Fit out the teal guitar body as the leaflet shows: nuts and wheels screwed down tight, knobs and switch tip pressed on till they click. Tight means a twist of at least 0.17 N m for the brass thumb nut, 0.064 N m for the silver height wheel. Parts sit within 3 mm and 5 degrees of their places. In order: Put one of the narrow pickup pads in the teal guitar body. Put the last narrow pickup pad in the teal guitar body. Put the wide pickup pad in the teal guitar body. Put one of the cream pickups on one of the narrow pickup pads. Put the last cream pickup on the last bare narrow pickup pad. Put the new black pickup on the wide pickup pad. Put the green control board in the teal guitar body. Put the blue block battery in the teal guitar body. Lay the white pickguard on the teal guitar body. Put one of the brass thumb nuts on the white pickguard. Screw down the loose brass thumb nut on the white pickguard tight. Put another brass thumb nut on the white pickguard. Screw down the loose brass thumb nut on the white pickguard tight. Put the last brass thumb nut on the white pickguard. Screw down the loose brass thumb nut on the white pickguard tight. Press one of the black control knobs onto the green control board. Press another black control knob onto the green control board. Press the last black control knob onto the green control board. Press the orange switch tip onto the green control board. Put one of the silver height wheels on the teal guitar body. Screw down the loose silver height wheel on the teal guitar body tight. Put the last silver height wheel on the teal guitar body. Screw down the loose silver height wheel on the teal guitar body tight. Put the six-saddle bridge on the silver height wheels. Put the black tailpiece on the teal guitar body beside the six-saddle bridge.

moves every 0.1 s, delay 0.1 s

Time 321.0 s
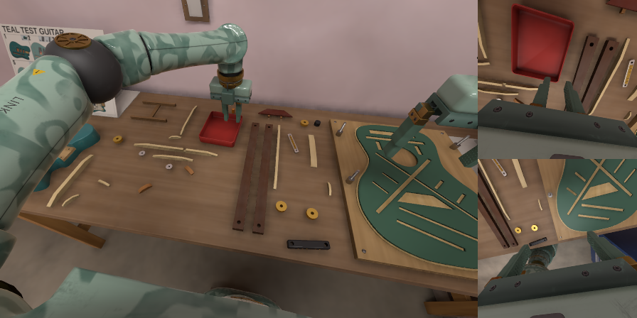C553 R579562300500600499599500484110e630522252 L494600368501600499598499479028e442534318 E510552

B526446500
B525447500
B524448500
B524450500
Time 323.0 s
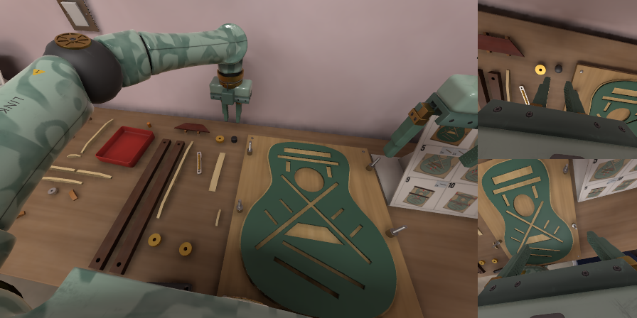C553 R579562300500600499599500484110e630522252 L494600368501600499598499479028e442534318 E510552

hold
L501513499500500500506
L502528499
L502539499
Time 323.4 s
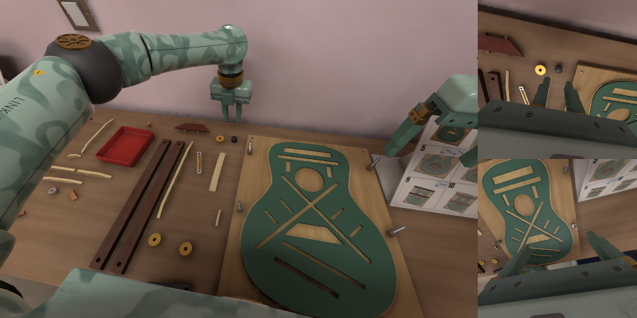C553 R579562300500600499599500484110e630522252 L495602368501600499598499479034e443535318 E510552

L503542499501500501500
L502537499
L501528500
L500516500
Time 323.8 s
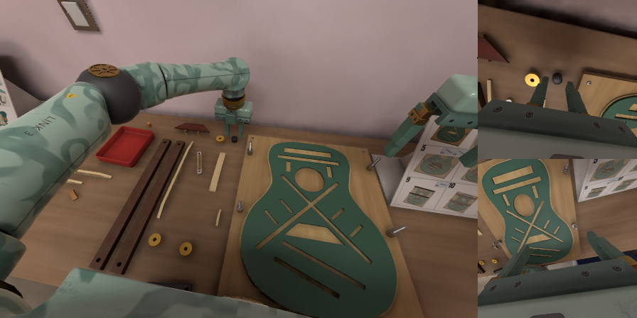C553 R579562300500600499599500484110e630522252 L496618367500600500598500479034e447545317 E510552

hold
hold
hold
L499499500500500500466
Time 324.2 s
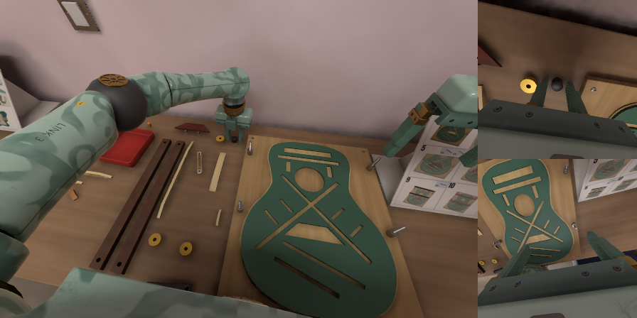C553 R579562300500600499599500484110e630522252 L496623367500600500598500479034e448548317 E510552

hold
hold
hold
L500497499
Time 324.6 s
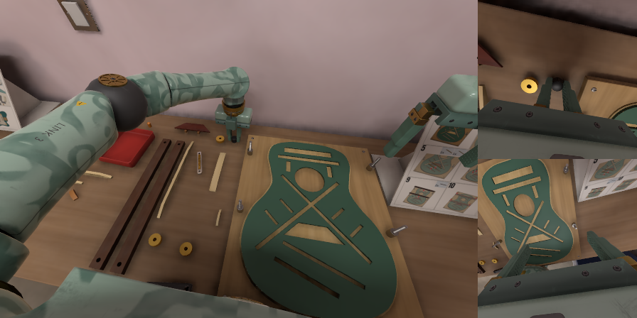C553 R579562300500600499599500484110e630522252 L496623368500600500598500479021e448548317 E510552

L500487499
L499473499
L492459498e483473503
L483453497e474468502
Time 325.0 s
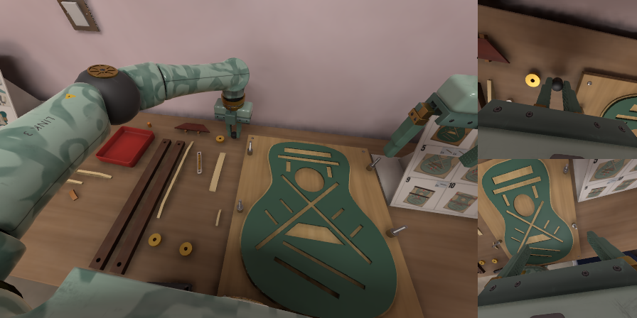C553 R579562300500600499599500484110e630522251 L495615367500600500598500479021e446544317 E510552

L466460495e462472500
L452473494
L444486493
L441495493
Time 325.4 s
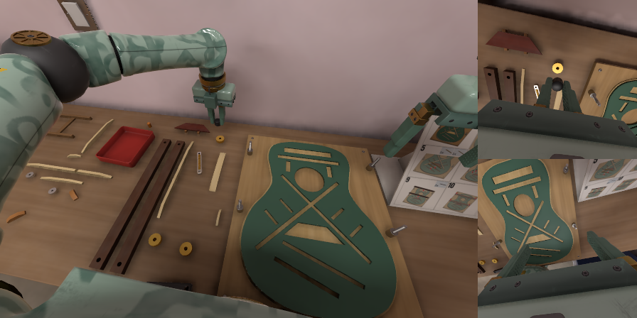C553 R579562300500600499599500484110e630522252 L480600366500600501598500479021e430533317 E510552

L440499493
L441500492
L441501492
L440501492
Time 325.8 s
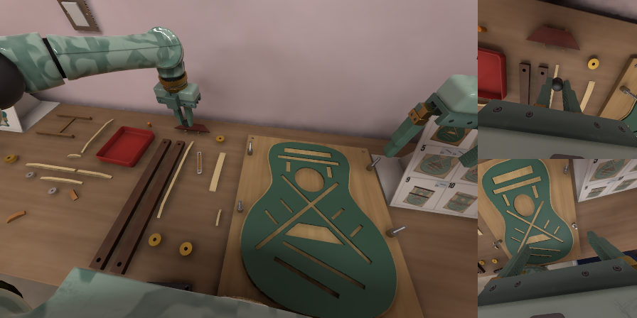C553 R579562300500600499599500484110e630522252 L455600362500600501598500479021e408532311 E510552

L441500492
L440500493
L441500493
L441500493500500500500
